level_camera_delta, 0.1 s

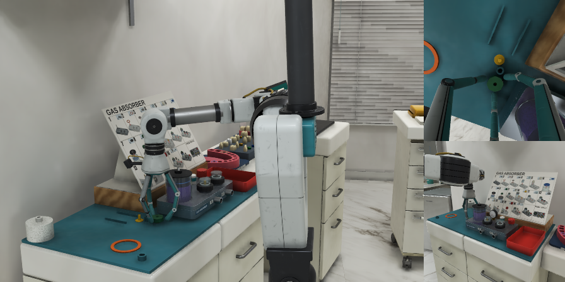R -172 637 1604, 0 100 0, 54 0 84, 47, tips 0 -28 199, 28 16 200, -26 15 200. Base. Camera 665, 0 24 97, 100 1 0

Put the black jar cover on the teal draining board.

R501456502500500500499t500500500i498499500m501499500 B500500500
